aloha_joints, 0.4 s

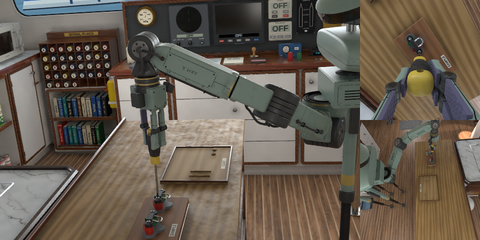R joints -61 116 73 62 73 116 123, 733 241 244, 0 0 -100, -74 67 0, 31. Torso joints 619. Base. Camera 584 1419 685, 6 -95 -31, -100 -4 -7
[-1.057, 2.022, 1.275, 1.091, 1.273, 2.020, 2.140, 0.26, 0.619, 0.000, 0.000, 0.000]

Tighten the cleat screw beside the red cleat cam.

[-1.051, 2.023, 1.289, 1.085, 1.273, 2.021, 2.897, 0.00, 0.620, 0.000, 0.000, 0.000]
